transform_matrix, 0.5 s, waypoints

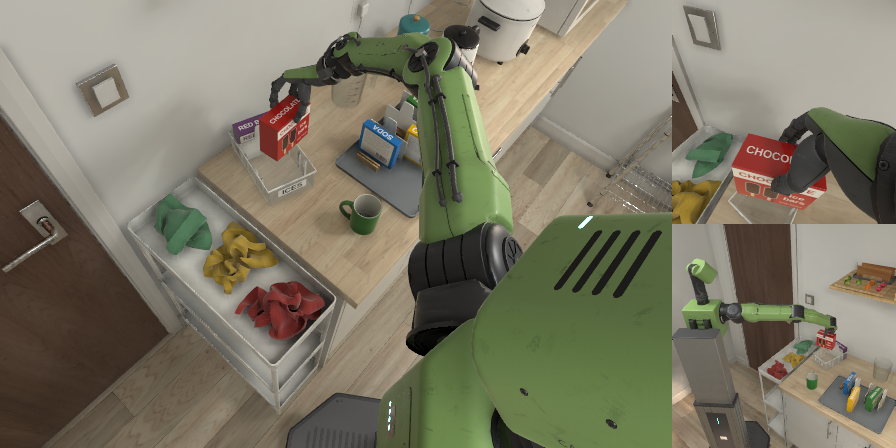R 369 -699 292, 21 33 -92, 83 -56 -2, 53, tips 11 20 126, 25 86 126, 10 91 124, -10 40 66. Base. Camera 231 51 1049, -2 -52 -85, -99 -13 10
matrix: 0.522 0.827 0.209 0.369 0.757 -0.562 0.333 -0.699 0.393 -0.015 -0.920 0.292; gripper: 0.053; thumb: 0.011 0.020 0.126; index: 0.025 0.086 0.126; middle: 0.010 0.091 0.124; ring: -0.010 0.040 0.066
base: 0.000 0.000 0.000

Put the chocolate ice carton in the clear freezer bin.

matrix: 0.781 0.555 0.288 0.414 0.513 -0.832 0.211 -0.731 0.356 -0.017 -0.934 0.301; gripper: 0.039; thumb: 0.014 0.030 0.125; index: 0.024 0.076 0.126
base: 0.000 0.000 -0.001
